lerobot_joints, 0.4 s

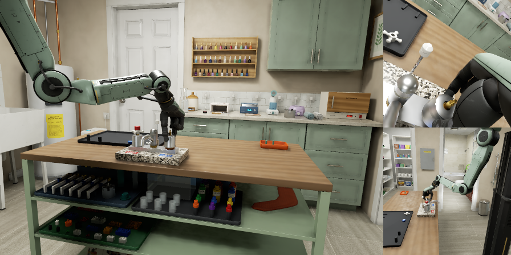R joints 44 15 86 24 -72 -41, 549 -328 923, 0 0 -100, 100 -8 0, 26, tips 20 25 148, 20 86 150, 8 54 76, -13 52 67. Torso joints 796. Base. Camera -402 -769 1143, 93 34 -17, 34 -94 2
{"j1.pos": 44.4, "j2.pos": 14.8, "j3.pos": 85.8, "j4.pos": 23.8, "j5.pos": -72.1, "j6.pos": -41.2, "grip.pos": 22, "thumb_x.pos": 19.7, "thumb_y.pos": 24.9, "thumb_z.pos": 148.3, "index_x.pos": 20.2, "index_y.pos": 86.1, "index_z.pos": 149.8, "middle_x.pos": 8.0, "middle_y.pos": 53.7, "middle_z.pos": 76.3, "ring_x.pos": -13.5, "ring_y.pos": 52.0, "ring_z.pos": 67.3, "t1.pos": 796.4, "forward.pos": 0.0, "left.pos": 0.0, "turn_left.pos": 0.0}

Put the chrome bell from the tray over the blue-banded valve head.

{"j1.pos": 44.5, "j2.pos": 14.6, "j3.pos": 84.7, "j4.pos": 24.0, "j5.pos": -70.9, "j6.pos": -41.8, "grip.pos": 9, "thumb_x.pos": 21.4, "thumb_y.pos": 43.5, "thumb_z.pos": 144.4, "index_x.pos": 22.6, "index_y.pos": 67.2, "index_z.pos": 145.7, "middle_x.pos": 8.1, "middle_y.pos": 53.3, "middle_z.pos": 76.5, "ring_x.pos": -13.5, "ring_y.pos": 52.0, "ring_z.pos": 67.4, "t1.pos": 796.5, "forward.pos": 0.0, "left.pos": 0.0, "turn_left.pos": 0.0}
